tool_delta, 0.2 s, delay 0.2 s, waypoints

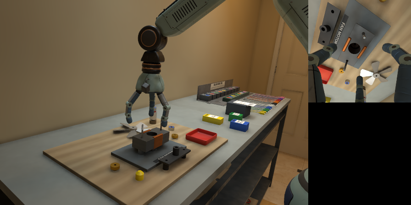R -4 225 709, 0 100 0, -79 0 61, 110, tips 0 -63 147, 54 32 147, -54 32 147. Base. Camera 353, 2 24 97, 100 -7 0

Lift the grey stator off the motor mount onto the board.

R500503556500500500501t500500500i500500500m500500500 B500500500
